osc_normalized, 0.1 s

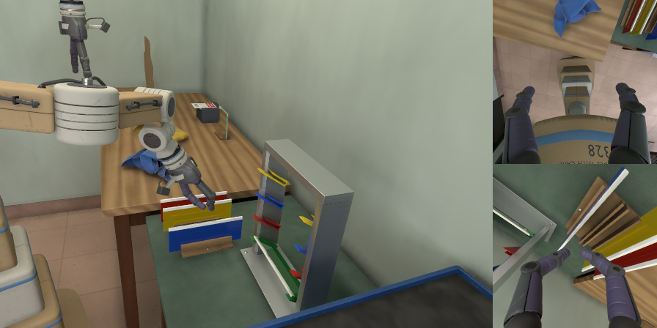R 525 -389 84, 45 -20 -87, -24 91 -33, 15, tips 0 -16 146, 0 15 146. L 347 0 354, 0 0 -100, 0 -100 0, 126, tips 0 75 146, 0 -74 147. Base. Camera 142 -1013 574, 56 70 -44, 80 -60 8

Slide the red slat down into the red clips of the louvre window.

[0.002, 0.083, 0.003, 0.060, 0.033, -0.088, 0.76, 0.000, 0.000, 0.000, 0.000, 0.000, 0.000, 0.000, 0.000, 0.000, 0.000, 0.000, 0.000, -1.00, 0.000, 0.000, 0.000, 0.000, 0.000, 0.000, 0.000, 0.000, 0.000]
